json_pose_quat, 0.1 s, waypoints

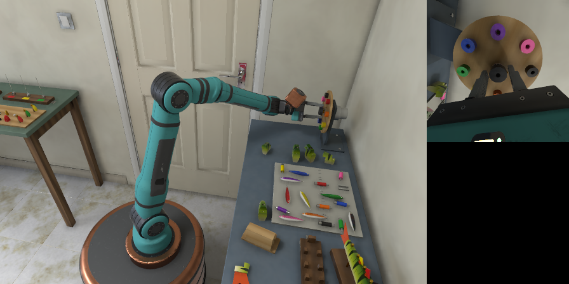R 739 496 170, 100 2 0, -1 59 81, 44. Base. Camera 518 -733 875, -18 77 -61, 97 22 0
{"arm": {"position": [0.739, 0.496, 0.170], "rotation": [0.627, 0.313, 0.635, 0.325], "gripper": 0.044}, "base": [0.000, 0.000, 0.000]}

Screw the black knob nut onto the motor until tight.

{"arm": {"position": [0.740, 0.497, 0.171], "rotation": [0.696, 0.096, 0.702, 0.112]}}
